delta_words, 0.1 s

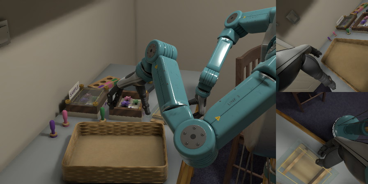R 210 736 1361, -74 58 33, 53 81 -23, 16, tips 15 31 124, 24 62 126, 7 63 125. L -28 491 944, 0 100 0, 91 0 -41, 96, tips 15 12 123, 21 -106 124, 4 -106 125. Base. Camera 1547, 0 42 91, 100 1 0

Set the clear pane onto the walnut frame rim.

R left 9 up 1 away 4t501500500i500501499m500500500 L right 0 B500500500
